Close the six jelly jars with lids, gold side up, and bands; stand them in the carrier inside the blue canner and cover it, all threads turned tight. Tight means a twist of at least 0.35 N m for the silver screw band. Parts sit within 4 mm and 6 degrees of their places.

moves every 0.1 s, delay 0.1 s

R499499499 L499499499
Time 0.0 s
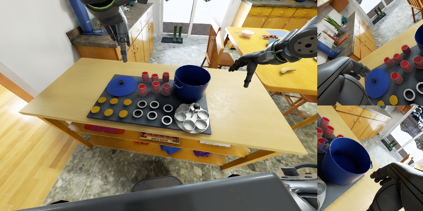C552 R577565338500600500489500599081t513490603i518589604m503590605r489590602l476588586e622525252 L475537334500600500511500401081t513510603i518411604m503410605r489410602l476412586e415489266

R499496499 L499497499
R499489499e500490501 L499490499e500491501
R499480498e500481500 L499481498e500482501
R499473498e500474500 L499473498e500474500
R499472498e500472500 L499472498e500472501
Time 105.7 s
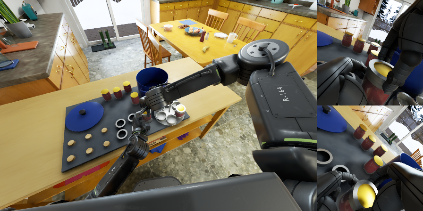C552 R483613331501600499434501575049t514509605i519571605m505570605r492536547l481535542e568537316 L482624331557546568576501435055t512495604i520428605m505428606r492466550l482467545e424624231

R499497500500450502500 L496498502500530499500t501502500r500501503e437472524
R499496501501455502500e497485497 L497499501500527499500l500500503e445470524
R498496502501456502500e507518502 L497499501500527500500r500500502
R498496502501455502500e514546505 L498499502500527500500
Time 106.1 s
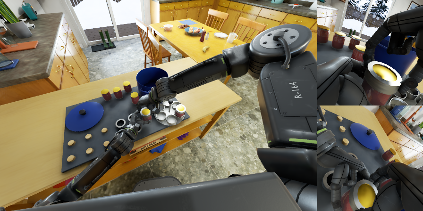C552 R483613331502600499404502530049t514509605i519571605m505570605r492536547l481535542e569531314 L482624331576545547552500415062t513498604i520423605m505423606r492467553l482467548e407616239

R499497501500452502500e511558506 L498499503500528500500r500500501l501500501
R500497499499450502500t502540488i499479497 L498500503500529500500r500500501
R500497497499450502500 L497499503500528500500t500497500i500503500m500503500r500499502
R499497497499462502500 L496498502500521500500t500495500i500505500m500505500l500500501
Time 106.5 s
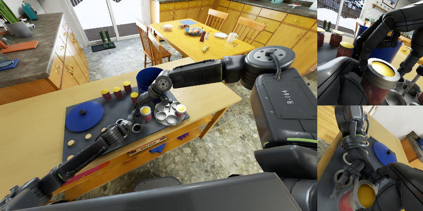C552 R483612332501600500402501481049t514509605i520571605m505570605r492536547l481535542e571547316 L483624331586546523525501403062t513498604i520423605m505423606r492467554l482467549e393603249

R499498497500476501500 L496498501500513500500t500495500i500505500
Rt502539488 Lt500495500i500505500m500505500
Lt500495500i500504500m500505500
Lt500495500m500503499r500500499
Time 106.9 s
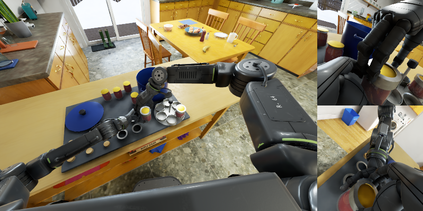C552 R483612332500600500410500456049t513509605i520571606m505570605r492536547l481535542e569551316 L482624331589545510511501401051t513493604i520429605m505429606r492466556l482467550e390596254

R501499499500499500500 Lt501478497i499511499m500510497r500500498l500500498
Lt503463490i499519497m499517495
Lt503461488i499520497m499519495r500500497l501500498
Rt503538489i497480497m500481495 L500499499t503465490l501500498
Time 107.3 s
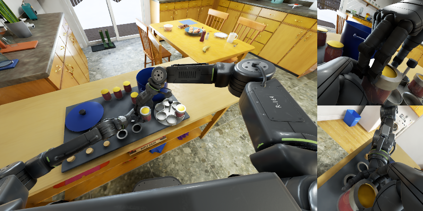C552 R482612332500600499411500455049t512509605i520571606m505570605r492536547l481535542e568552317 L482624331589545509510501401047t513490604i520430605m505431605r492466554l482467549e389596254

Lt502473494i499516498m500514497r500500498
Lt501482497i499511499m500510499r500500498l500500498
R501499499500503500500 L501499499500499500500t501487498i499508499m500507499r500500498l500500498
R501499499501516500500 L502499497500492500500t501490499i499507500m500506500r500500498
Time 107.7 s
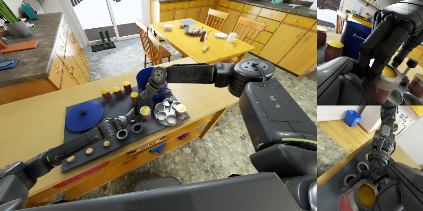C552 R482612332500600499411500455049t512509605i519571605m505570605r492536547l481535542e568552317 L482624331589546509510501401047t512490605i520430605m505430605r492466551l482467546e389596254

R502499499501531500500e515481496 L503499496500483500500t501492500i499505500m500505500r500500498l500500498
R502499499501543500500 L502499495500475500500t501494500i500504500m500504500l500499499
R502498499501549501500e505453495 L502499495500471500500t501493500i500506500r499499499
R502498498500550501500 L501499495501469500500t501488499i500508500m500507499
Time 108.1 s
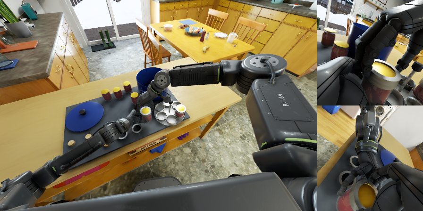C552 R483613332502600501400502491049t513509605i519571605m505570605r492536547l481535542e572544315 L482624331585546526529500404049t513491605i520429605m505430606r492466549l482466545e397607246

R501498498499550502500e492454495 L500499496501469500500t501482498i499512499m500510498l500499499
R501499497499548502500 L500499496501469499500t501478496i499514498m500513497r500499499
R500499497499549502500 L501499496501469499500t501478496i499514498e559533471
R501499498500557501500t503539488 L502499495500466500500m500511497r500499498l500499499
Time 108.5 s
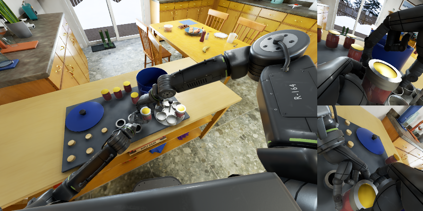C552 R483613331502600499409502541049t512509605i519571605m505570605r492536547l481535542e570534315 L482624331573545551557500418047t512491605i519431605m505431605r492465548l482465544e413620235

R500498500501564501500 L503498495500462500500t502480497i500510499m500509498e576525477
R500498500502566501500 L503498495500462500500t502483498i500507500m500506499r500499499e571518488
R500497500502559501500e466510508 L503498496500466500500t502488499i500505500m500504500e560511497
R500498499502541501500 L503498497501476500500t500496500i500502500m500502500e539506502
